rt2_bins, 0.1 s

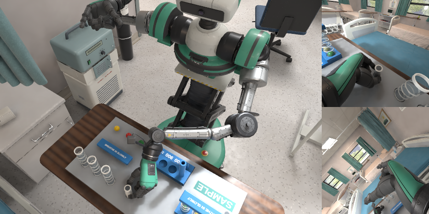R 438 -211 1332, 68 73 -8, 73 -68 6, 72, tips 15 -12 123, 15 105 124, 6 44 75, -10 40 67, -22 39 60. L 717 56 909, 55 -39 -74, -59 -81 -2, 9, tips 15 -29 124, 16 -63 125, 6 -44 73, -10 -40 65, -21 -39 59. Base. Camera 905 310 1742, -53 -34 -78, -54 84 0

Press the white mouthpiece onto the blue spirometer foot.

0 128 128 128 128 128 128 65 128 128 128 128 128 128 128 128 128 128 128 128 128 128 128 128 128 129 128 128 128 255 128 127 127 128 129 128 128 128 127 128 128 127 128 128 127 128 128 128
